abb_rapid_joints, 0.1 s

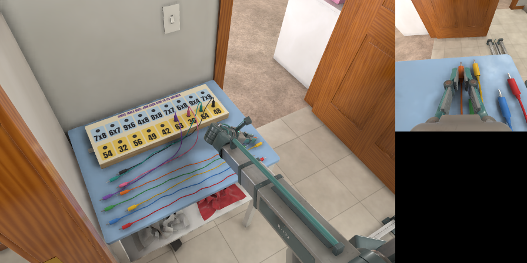R joints 51 76 77 98 -56 -82 -78, 289 -596 18, -64 -51 -57, -62 78 0, 12. Torso joints 574. Base. Camera 378 222 1030, 11 -62 -78, -98 -20 2
MoveAbsJ [51.2,75.9,77.2,98.3,-55.8,-82.4,-78.1], vmax, fine, tool0;
g_MoveTo 11.6;
Set_torso [573.6];
Set_base [0.0,0.0,0.0];

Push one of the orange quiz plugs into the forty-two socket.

MoveAbsJ [51.4,78.4,73.5,94.5,-53.9,-82.9,-80.7], vmax, fine, tool0;
g_MoveTo 0.0;
